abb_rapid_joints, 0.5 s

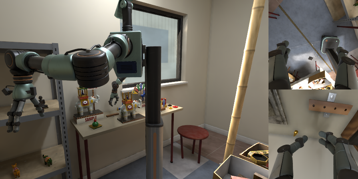R joints -42 72 94 47 -42 -28, 300 -608 107, 18 -24 -95, 67 74 -6, 30, tips 0 -24 145, 12 23 147, -12 23 146. L joints 1 72 113 -107 97 -68, 406 448 339, 1 -1 -100, 0 -100 1, 126, tips 0 75 145, 12 -74 147, -12 -74 147. Torso joints 887. Base. Camera -54 976 550, 7 -98 -17, -100 -7 -2
T_ROB_R: MoveAbsJ [-42.2,71.8,93.6,46.5,-41.9,-28.2], vmax, fine, tool0;
T_ROB_R: g_MoveTo 29.8;
T_ROB_R: Set_thumb [0.0,-24.0,145.4];
T_ROB_R: Set_index [11.5,22.9,146.7];
T_ROB_R: Set_middle [-11.5,22.9,146.5];
T_ROB_L: MoveAbsJ [0.6,71.6,113.3,-106.7,97.2,-67.6], vmax, fine, tool0;
T_ROB_L: g_MoveTo 126.1;
T_ROB_L: Set_thumb [0.0,75.1,145.5];
T_ROB_L: Set_index [11.5,-74.1,146.5];
T_ROB_L: Set_middle [-11.5,-74.1,146.5];
Set_torso [887.1];
Set_base [0.0,0.0,0.0];

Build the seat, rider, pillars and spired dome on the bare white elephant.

T_ROB_R: MoveAbsJ [-23.4,61.8,62.8,66.3,-46.3,-50.9], vmax, fine, tool0;
T_ROB_R: g_MoveTo 29.9;
T_ROB_R: Set_thumb [0.0,-24.1,145.4];
T_ROB_R: Set_index [11.5,23.0,146.7];
T_ROB_R: Set_middle [-11.5,23.0,146.4];
T_ROB_L: MoveAbsJ [0.8,71.4,113.2,-106.8,97.4,-67.7], vmax, fine, tool0;
Set_base [0.0,0.1,0.0];
